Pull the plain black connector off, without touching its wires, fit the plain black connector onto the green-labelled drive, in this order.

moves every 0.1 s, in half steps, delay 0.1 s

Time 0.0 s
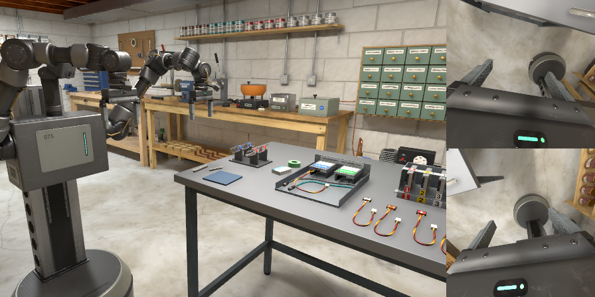C515 R413548518500600500435500424110e337487517 L477555609500600500435500424110e422491640

hold
B503500498
B509500494
B519500487
B530499480
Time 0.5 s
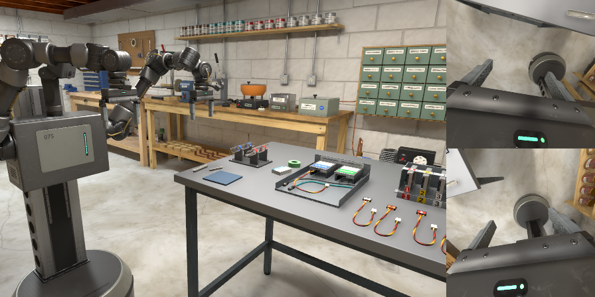C515 R413547516500600500434500425110e337487516 L478554607500600500434500424110e423491639

L504502492 B539499474
B547499469
R500502496 B555498465
B561498459
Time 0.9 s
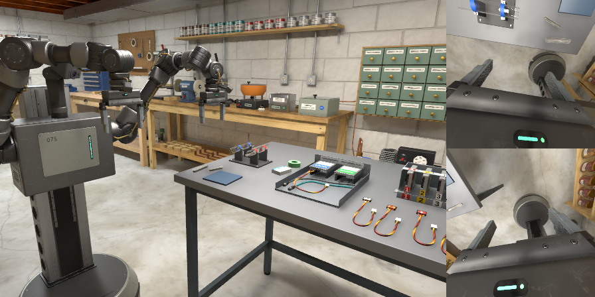C515 R421547497500600500429500430110e344487504 L493555582500600500429500430110e438491621

B566497457
B570497454
B573497453
B573497453
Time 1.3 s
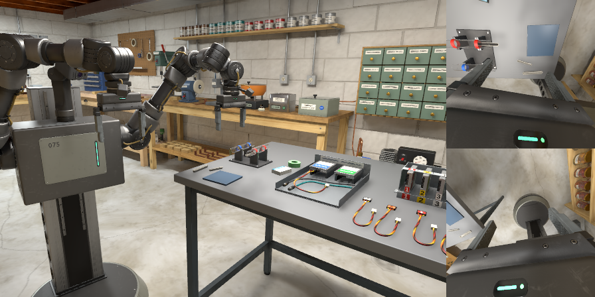C515 R430548465500600500420500440110e354487483 L512555540500600500420500439110e462491587

R498498500 B573497452
B571497453
B567497456
B563497458
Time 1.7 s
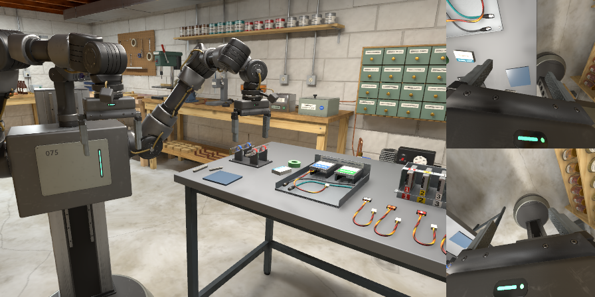C515 R434548429500600500413500451110e362487458 L526555493500600500413500451110e483491547

B557498463
B550498469
B540499474
B532499479
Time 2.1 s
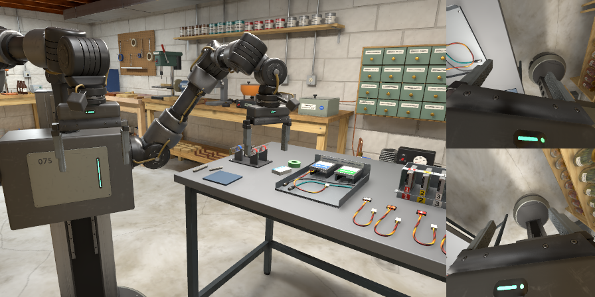C515 R435548402500600501408500460110e365487437 L533555456500600500408500460110e496491512

B523499486
R500498504 L500498506 B513499492
hold
hold
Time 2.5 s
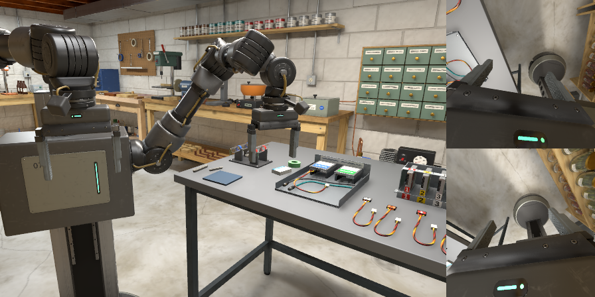C515 R434548392500600501407500463110e366487428 L534555443500600501407500463110e500491497

hold
hold
hold
hold
